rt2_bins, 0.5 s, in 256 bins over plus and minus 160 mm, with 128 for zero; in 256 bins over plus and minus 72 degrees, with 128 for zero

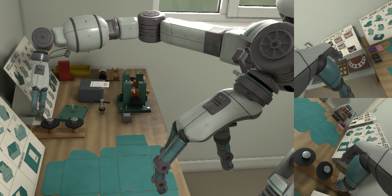R 796 -548 138, 16 -8 -98, 24 97 -4, 68, tips 21 14 154, 33 102 155, 10 102 154. L 564 209 372, 0 0 -100, -100 0 0, 119, tips 21 14 152, 30 -130 154, 6 -130 154. Base. Camera 832 593 758, -35 -81 -47, -93 37 5

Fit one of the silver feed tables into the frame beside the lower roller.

0 144 124 112 128 128 128 109 128 128 128 128 128 128 128 128 128 128 128 128 128 128 128 0 128 128 128 128 128 128 128 128 128 128 128 128
